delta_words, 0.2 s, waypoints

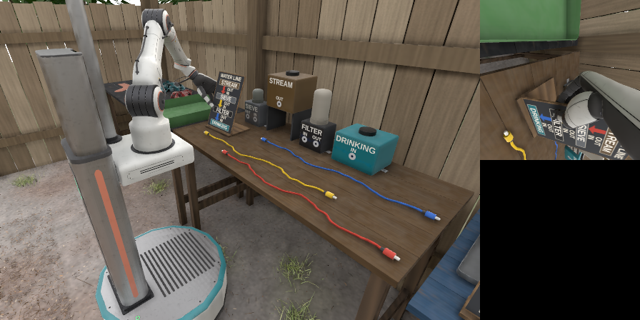R -158 451 1504, 41 67 -62, 58 33 74, 0, tips 23 60 175, 30 83 178, 6 81 177, -18 81 172, -39 80 155. Base. Camera 579, 0 48 88, 100 1 0

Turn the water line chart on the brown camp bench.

R left 7 away 1 ccw 2 close 1t501521492i499483494m500496499r500500500l499500499 B500500500
